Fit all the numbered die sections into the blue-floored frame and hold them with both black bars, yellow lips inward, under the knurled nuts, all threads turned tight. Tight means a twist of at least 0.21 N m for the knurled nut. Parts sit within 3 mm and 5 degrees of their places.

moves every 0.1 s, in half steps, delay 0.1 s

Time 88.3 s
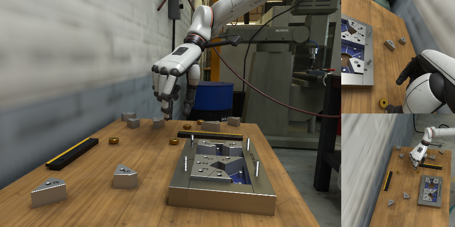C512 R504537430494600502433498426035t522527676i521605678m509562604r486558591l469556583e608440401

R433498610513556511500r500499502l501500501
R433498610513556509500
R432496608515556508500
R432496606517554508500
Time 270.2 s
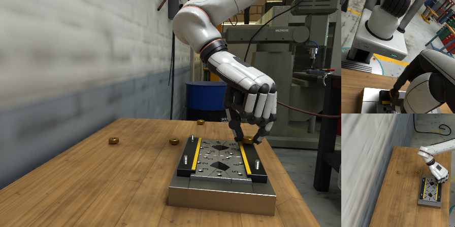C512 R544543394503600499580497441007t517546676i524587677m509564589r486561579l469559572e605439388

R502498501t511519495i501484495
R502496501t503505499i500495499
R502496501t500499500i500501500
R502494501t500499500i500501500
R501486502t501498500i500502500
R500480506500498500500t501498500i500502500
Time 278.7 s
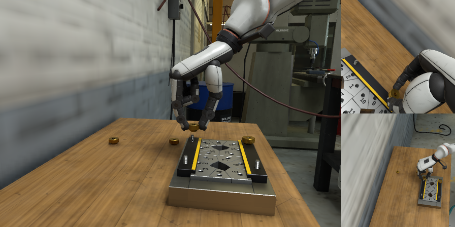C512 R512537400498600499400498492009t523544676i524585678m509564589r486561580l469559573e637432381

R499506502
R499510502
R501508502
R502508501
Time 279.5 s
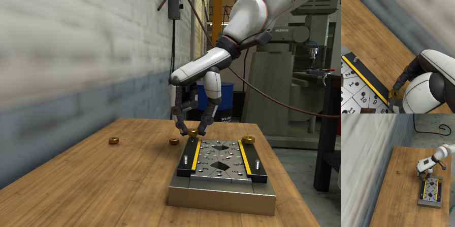C512 R511541401498600499400498492009t523544676i524585678m509564589r486561580l469559573e635432382

R502504501
R502504501
R502504499
R502504499
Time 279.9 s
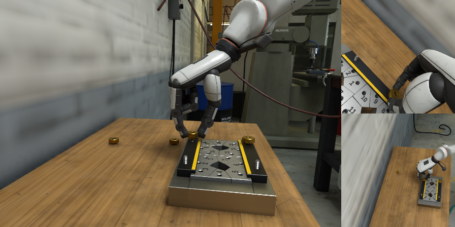C512 R511542401498600499400498492009t523544676i524585678m509564589r486561580l469559573e635432382

R502504499
hold
R500498500
R502498499
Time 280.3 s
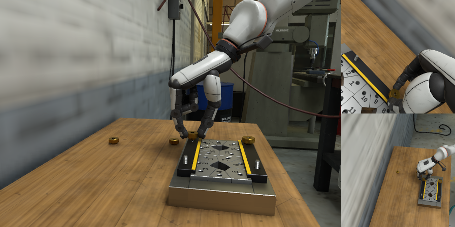C512 R511543401498600499400498492009t523544676i524585678m509564589r486561580l469559573e634432382

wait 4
Rt501513497i501488496
Rt500503499i500497499m500500502r500499502l500500502
Rt500495500i500505500m500499503r500499503l500499503
Rt497496500i503504500m500499504r500499503
Rt491499500i509501500m500500504r500500503l501499503
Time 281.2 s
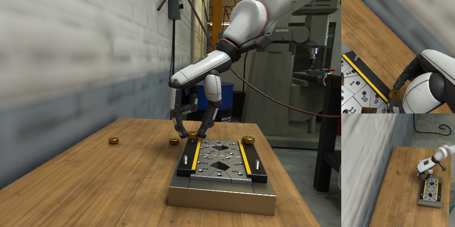C512 R511542400498600499400498492013t522541676i524588678m509563591r486560582l469559575e635432382

Rt485505500i514495500m500500503
Rt485509500i515492500m500500503r500500502l501500502
Rt491509500i508491500r500499502
Rt500510500i500491499m500500502l501500501
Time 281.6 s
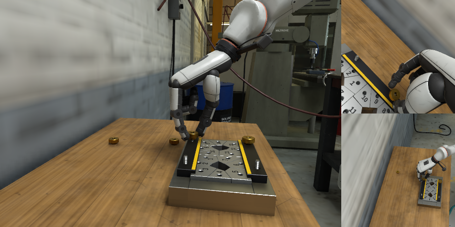C512 R511543400498600499400498492006t506546676i541583678m509563595r486560585l469558577e635432382

Rt508511499i494488497l500500501
Rt510512498i493488496m500500501r500500501
Rt511508499i494492497m500500501l500500501
Rt511507499r500500501
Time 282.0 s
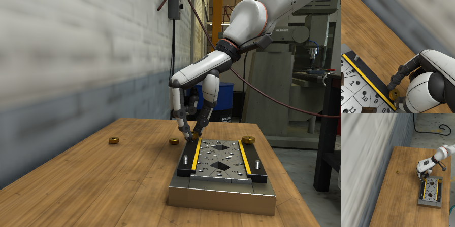C512 R511543401498600499400498492000t506551677i539577678m509563597r486559587l469558578e635432382

Rt513507498i494493496
Rt514508497i493492496r500500501l501500501
Rt515509497i492492496m500500501
Rt515510497i491491496
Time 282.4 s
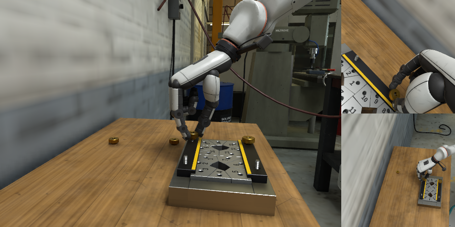C512 R511543401498600499400498492005t511546676i534582678m509563597r486559588l469558579e635432382

Rt515512496i492489495
Rt513514496i494487496
Rt510515496
Rt504500499i499500500
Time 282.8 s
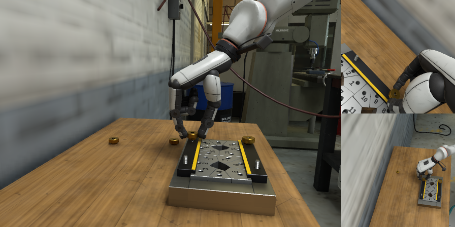C512 R511543401498600499400498492011t524543677i522586679m509563598r486559588l470558580e635432382

Rt502497499i500503499
Rt500497499i500503499
Rt493499500i506502500
Rt484502500i513498500
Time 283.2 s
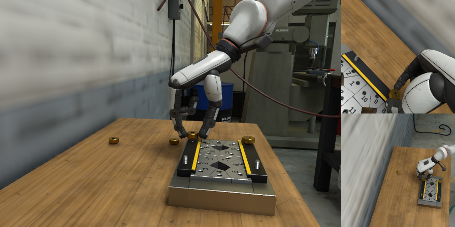C512 R511542400498600499400498492015t526540676i522588678m509563598r486559588l470558580e635432382

Rt481507500i518494500
Rt485510500i513491500
Rt495510500i505491499
Rt505511499i497489498
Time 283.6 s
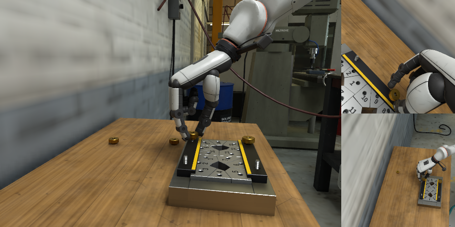C512 R511542400498600499400498492004t505547676i541582679m509563598r486559588l470558580e635432382

Rt510512498i493488496
Rt511508499i494492497
Rt511508499
Rt512507499i494493497
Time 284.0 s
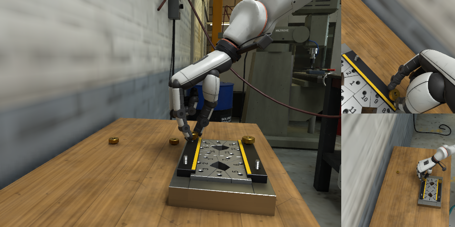C512 R511543401498600499400498492000t507550676i539577678m509563598r486559588l470558580e635432382

Rt513508498i493493497
Rt514509497i492492496
Rt514510496i492491495
Rt514512496i492490495
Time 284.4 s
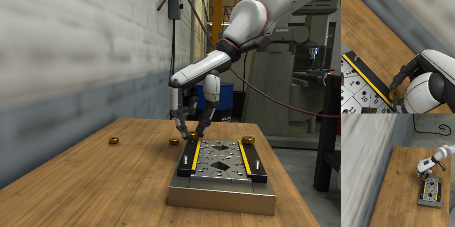C512 R511542401498600499400498492006t513545677i532583679m509563598r486559588l470558580e635432382

Rt513513496i494488496
Rt511514496
Rt506501499i498500500
R502500499t504498499i499502499
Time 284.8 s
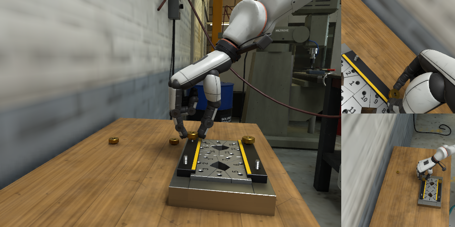C512 R511543401498600499400498492010t523543677i523586679m509563598r486559588l470558580e635432382

Rt503497499i499503499
Rt497497500i503502500
Rt488500500i510500500
Rt481505500i517495500
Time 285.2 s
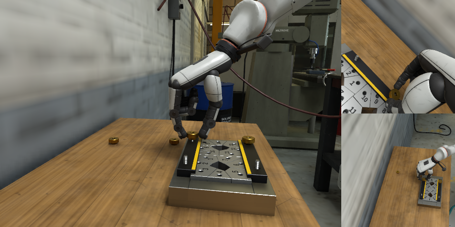C512 R511543400498600499400498492015t524540676i524589678m509563598r486559588l470558580e635432382

Rt482509500i516492500
Rt491510500i509491500
Rt501511499i499490498
Rt508512499i493488497
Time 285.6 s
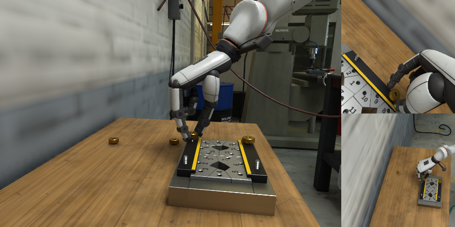C512 R511543400498600499400498492002t505549676i542580678m509563598r486559588l470558580e635432382

Rt510512498i493488496
Rt511508499i494491497
Rt512508499i494492497
Rt513508498i493492496
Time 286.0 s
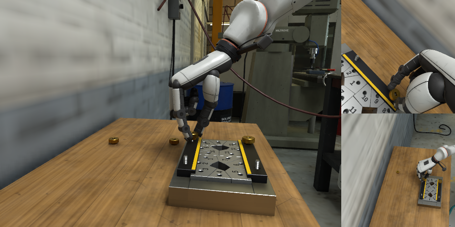C512 R511543400498600499400498492001t507549677i538578678m509563598r486559588l470558580e635432382

Rt514509497i493492496
Rt514510496i492491495
Rt514512496i492490495
Rt513513496i492489496
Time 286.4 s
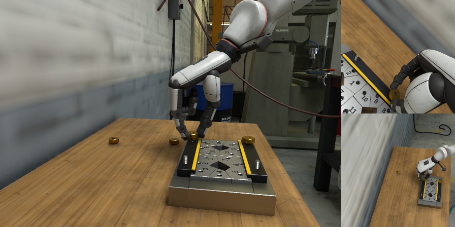C512 R511543401498600499400498492009t516544677i531584679m509563598r486559588l470558580e635432382

Rt511514496i495487496
Rt508515496
Rt503499500i499501500
Rt501496500i499504500
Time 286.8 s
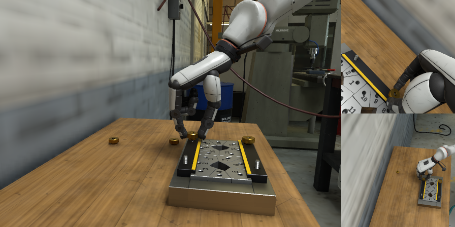C512 R511543401498600499400498492010t526543677i522585678m509563598r486559588l470558580e634432382

Rt499496499i501504499
Rt491498499i507502499
Rt483503500i515498500
Rt481508500i518493500
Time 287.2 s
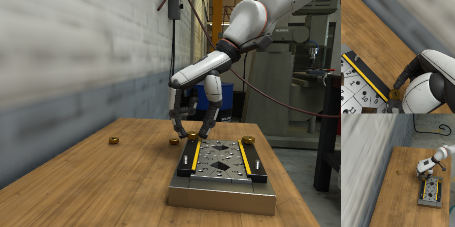C512 R511543400498600499400498492015t521540676i527589678m509563598r486559588l470558580e635432382

Rt487510500i512491500
Rt498510499i503490499
Rt506511499i495488498
Rt510512499i493487497
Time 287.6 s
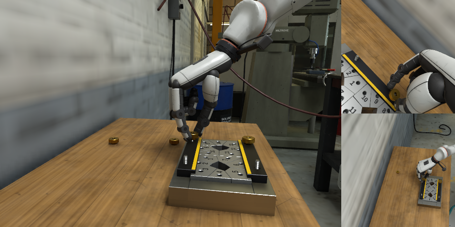C512 R511543400498600499400498492000t506549676i541578678m509563598r486559588l470558580e635432382

Rt511508499i494492497
Rt511508499
Rt512508498i494493496
Rt513508498i493493496
